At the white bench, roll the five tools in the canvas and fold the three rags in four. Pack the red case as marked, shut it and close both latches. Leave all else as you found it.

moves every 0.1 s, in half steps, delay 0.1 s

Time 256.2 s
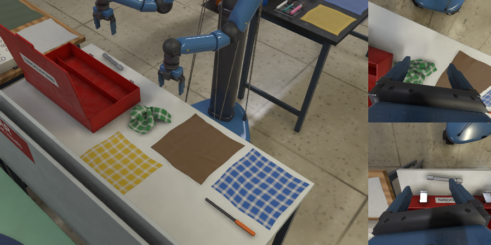C546 R404789689500600500586500449094e479755701 L493798585500600500586500449094e560747628

hold
R502502497500494500500 L505494497499500502500
R503506493500486500494 L512488489496500502500
R506512489500478500500 L519482482495500503500
R507514485500472500496 L526476477492502504500
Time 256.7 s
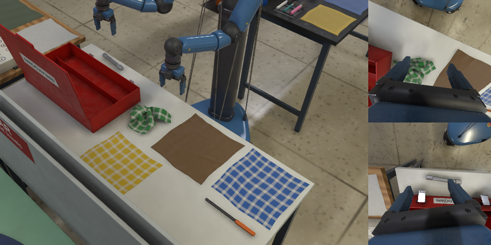C546 R405790688500600500590500456088e480755701 L495796584499600498586500449094e562748628

R508516483500468500500 L528472474491502505500
R509518482500466500496 L528472474491500505500
R509518482500468500500 L527472473491500505500
R507516482500468500496 L527472473491502505500
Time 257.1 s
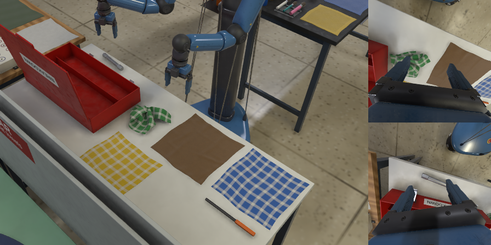C546 R407794684500600500598500479080e482755701 L501790578495599491586500448094e566750629

R508516483500466500500 L526470474491502505500
R508516483499466502496 L527472473491500505500
R508516483499468502500 L528472474491500505500
R508518483500468500496 L528472474491502505500
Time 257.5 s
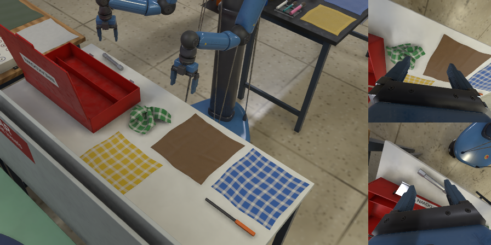C546 R408797680500600500600500505072e484756700 L507784572490598484585500448094e571752630

R508518483500468500500 L527472476491502505500
R507516482500468500496 L527472473491500505500
R507516482500466500500 L527470473491502505500
R508516483500466500496 L527472473491502505500
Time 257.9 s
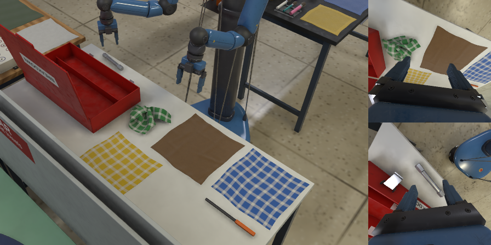C546 R410801676500600500595500530064e485756700 L513777566485596477585500447094e574753630

R509516482498468499500 L527472476491500505500
R508516483498468499497 L527472476491500505500
R507516485500468500500 L526472474491502505500
R507516485500472500500 L524474476491502505500
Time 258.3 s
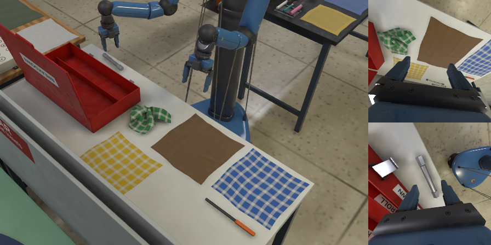C546 R412805672500600500585500553057e486756699 L519771560481594471584500446094e577753630

R506514487500476500500 L522478479492500504500
R506510489499480502500 L517482485495500503500
R505506494499488502500 L510488490
R501502498500496500497
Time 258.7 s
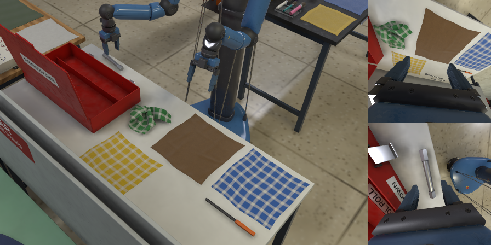C546 R413808670500600500574500567057e487756699 L524766556478591466584500445094e579754630

R500500500500498500497
R500498500500500500497
hold
hold
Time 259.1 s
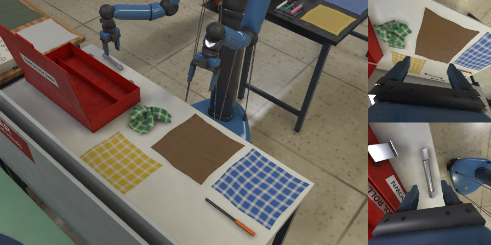C546 R413808669500600500573500568054e487756699 L524766556478591466584500445094e579754629

R500500500
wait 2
R500512500
R500528500500500500496
R500540500
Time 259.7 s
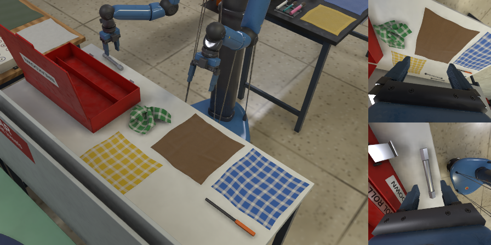C546 R413809669500600500573500568054e487756699 L524766556478591466584500445094e579754629

R501546498500500500493
R501550498
R500548500
R500538500
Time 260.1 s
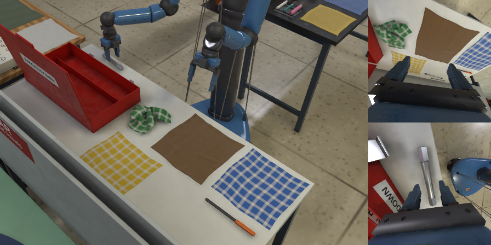C546 R413819669500600500573500568047e487756699 L524766556478591466584500445094e579754629

R500526500
R500512500
R500502500500500500497
hold
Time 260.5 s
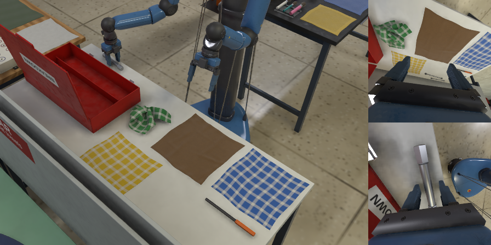C546 R413826669500600500573500568047e486756699 L524766556478591466584500445094e579754629

R500500500500500500497
hold
hold
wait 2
R500498500500500500460
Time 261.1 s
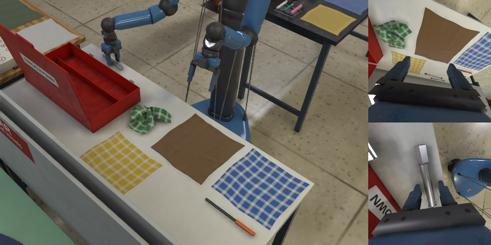C546 R413826669500600500573500568044e486756698 L524766556478591466584500445094e579754629

R500498500500500500460
R500500500500500500470
hold
hold
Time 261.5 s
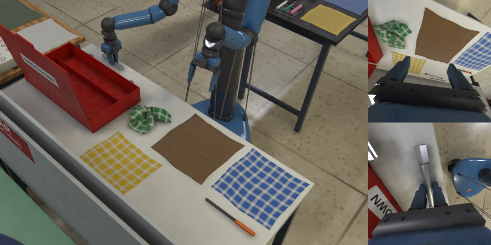C546 R413826669500600500573500568020e486756698 L524766556478591466584500445094e579754629

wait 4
R502476501
R502450501
R500428500
R504416495
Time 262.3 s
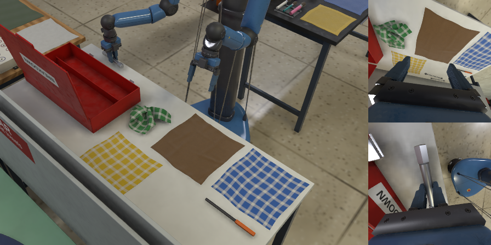C546 R413820669500600500573500568020e487756699 L524766556478591466584500445094e579754629

R515418481500496500500
R529428467500492500500
R539436454500490500500
R540440450500490500500
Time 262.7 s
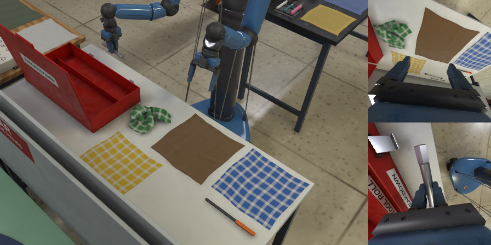C546 R416803665500600500571500570020e488756698 L524766556478591466584500445094e579754629

R534452458500492500500
R524466470498494499500
R512484484
R504494495
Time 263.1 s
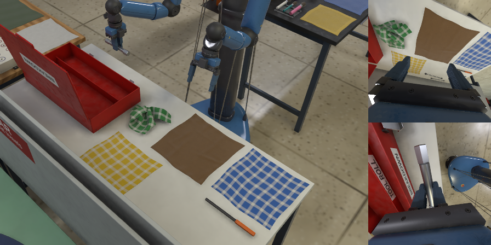C546 R424792656499600500567500574020e489756697 L524766556478591466584500445094e579754629

hold
hold
hold
B501504496
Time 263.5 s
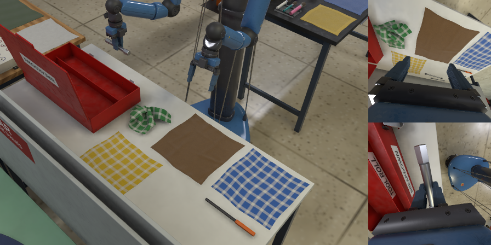C546 R424792656500600499567500574020e489756696 L524766556478591466584500445094e579754629

B504512489
B508520481
R504498495 B511528474
B513535467
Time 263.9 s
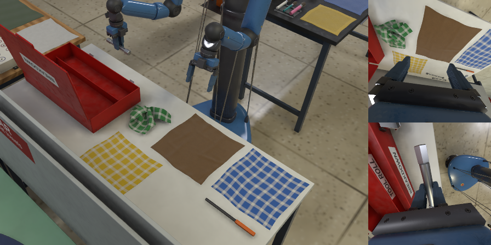C546 R426792657500600499569501572020e492756695 L522766554477591467582500443094e580754625

B516542461
B519547455
B521552450
B523555446
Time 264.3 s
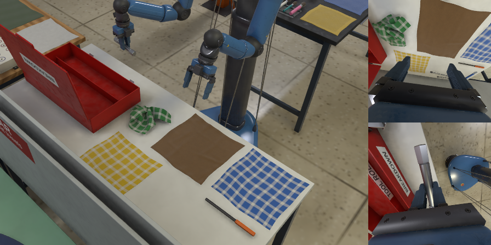C546 R434792657500600499577501564020e505756687 L517766544473591470575500433094e584754607

B524559443
B526561440
B526562439
B526563439
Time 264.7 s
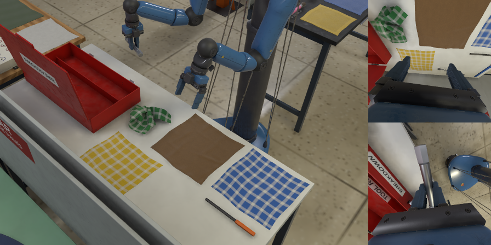C546 R446792657500600499587501549020e520756674 L508766530468591475562500421094e584754582

B525562440
B525560441
B524557444
B522554448
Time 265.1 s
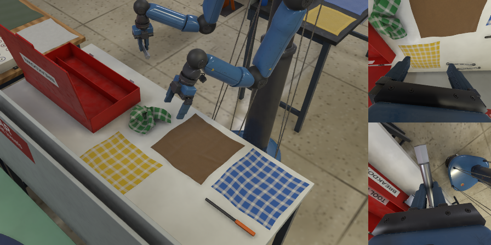C546 R458792654499600500595501532020e534756657 L495766518464591482546500411094e579754554

B520549453
B517543458
B515537464
B512531470
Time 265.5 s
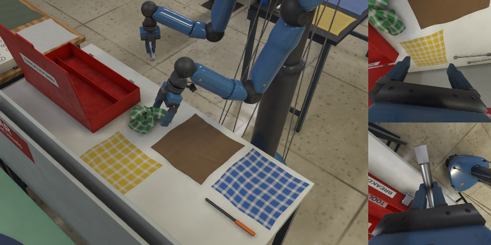C546 R466792650499600500599501517020e543756642 L483766510462592487532500405094e572754534

B508524477
B505516485
B503507493
hold
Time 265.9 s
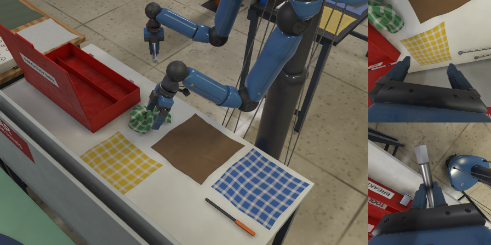C546 R471792647500600500600500510020e546756634 L477767507461592490525500403094e567754524

hold
hold
hold
hold
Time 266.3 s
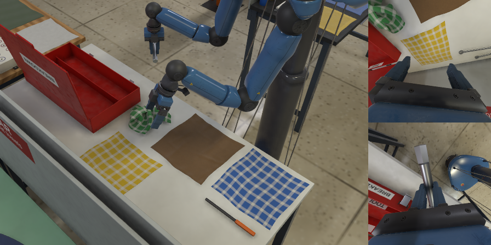C546 R471792648500600500600501510020e546756634 L476766508461591490524500403094e567754524

R503498493 L503502493
R510500478 L519506482500504497500
R517504460 L538510469501508493494
R525506440 L555516454502510491500
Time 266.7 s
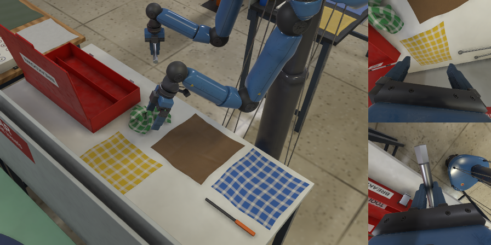C546 R471792646499600500600501510020e547757633 L478767505462592490523500403094e568754523

R530506424 L566520443500512490490
R533506417 L570522438500512490500
R533506417 L570522435502512488496
R534508419 L570524438502512488500
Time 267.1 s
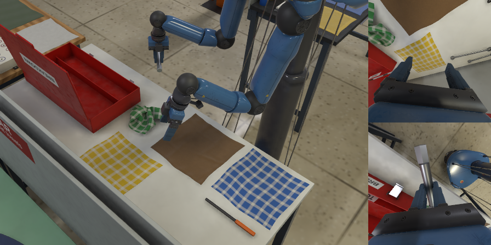C546 R478794630499600500600501509020e555757631 L491771494467594494515499401084e575756521

R532508421 L569522440502512488496
R531508420 L569522440500512487500
R531508420 L570522438500512487496
R531508420 L570522438499514489500
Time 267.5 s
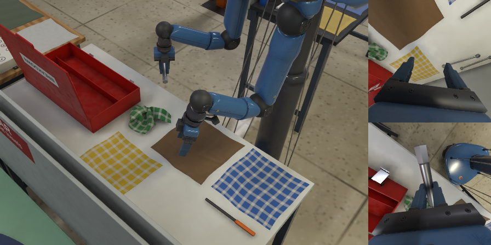C546 R485796612499600500600501509020e560758630 L507776480476597499505500400076e581756519

R532508418 L570522438499514489497
R535508418498494499500 L566522440500514490500
R539510419498488499500 L561522443500516490497
R542512418498482499500 L554522448497520490500
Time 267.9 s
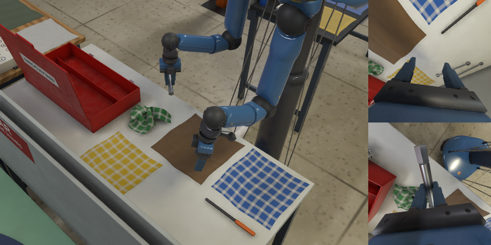C546 R492798594500600500599500511020e561758630 L522781466483599501494500400069e583757517

R545514421498476499500 L549520452496524492497
R548514421500472500500 L545520454497526495500
R549516419500470500500 L546520455497526495497
R549516419498472499500 L546520455497524495500
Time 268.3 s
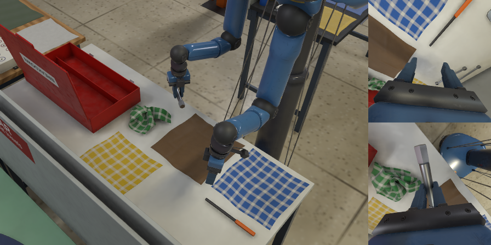C546 R502801576500600501596500528020e561758629 L534786455489599503476500403063e584756514

R548516421498472499500 L545520454497524495497
R546514419498472499500 L547522453497526495500
R546514419498472499500 L547522453497526495497
R548514418498470499500 L546520455498526493500
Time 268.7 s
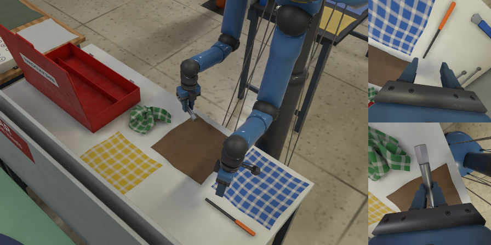C546 R513805558500600501588500548020e558757624 L544791445493600502457499410057e585756511

R548514421500470500500 L546520455498524493500
R546514424500474500500 L543520455497522495500
R542512431498476499500 L540516460497522495496
R534510445498480499500 L532512469498518496500
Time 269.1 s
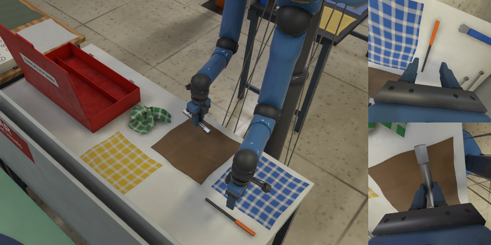C546 R525809539500600501574500568020e555755611 L555796433498600501439500420050e585754505

R525506459498486499500 L523510477497512498500
R513502477497492500500 L513504487497508498500
hold
R499498502500500500500 L500498503500500500500
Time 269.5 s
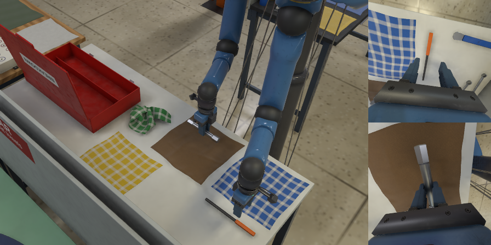C546 R530811531500600500567500574020e555754607 L560798429500600500433500426050e585754503

R499498502
R500500500 L499502502500500500497
R500508500 L496514505
R501516498 L491528511
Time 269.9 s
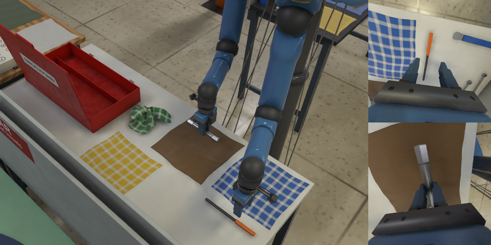C546 R530811531500600500567500574020e555754607 L559798429500600500433500426050e585754503

R501522498 L486538517500500500497
R501528498 L482546519500500500493
R501530498 L481550521
R503530500 L483550522499500502496
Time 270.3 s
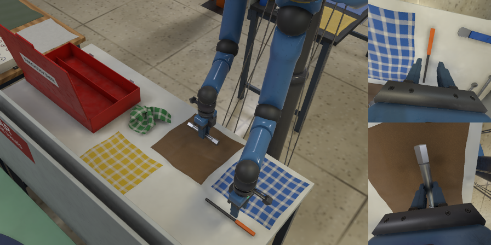C546 R530816531500600500567500574020e555754607 L557807433501600500433501426040e585755506

R503530500 L483550522
R503530500 L484550520
R501522498 L488540516
R500516500 L490526512
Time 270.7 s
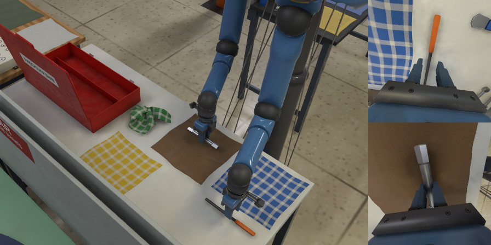C546 R530823531500600500567500574020e555754606 L553818437500600500433500426036e586756510

R500508500 L495512506
L499504502500500500497
hold
hold
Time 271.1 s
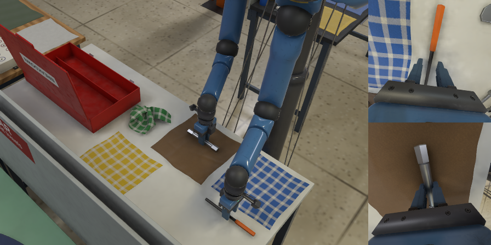C546 R530825530500600500567500574020e555754606 L551822439500600500433500426036e586756511

hold
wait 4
R500498503 L500498503
hold
hold
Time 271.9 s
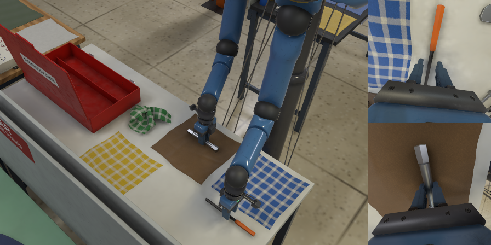C546 R530825531500600500567500574020e555754606 L551822439500600500433500426033e586756511

hold
R500500500500500500516
hold
hold
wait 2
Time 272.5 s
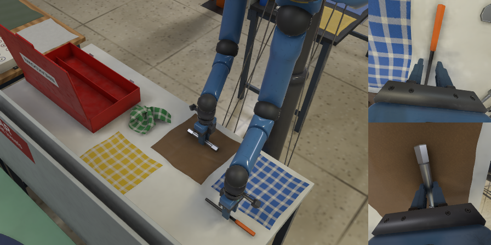C546 R530825531500600500567500574025e555754606 L551822439500600500433500426033e586756511

hold
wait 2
L500502500
L500506500
L500508500
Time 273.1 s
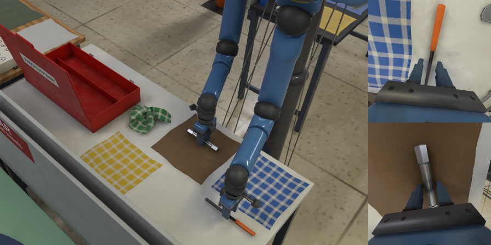C546 R530825531500600500567500574036e555754606 L551822439500600500433500426033e586756511

L500510500
L501510498
L501510498
L498510499
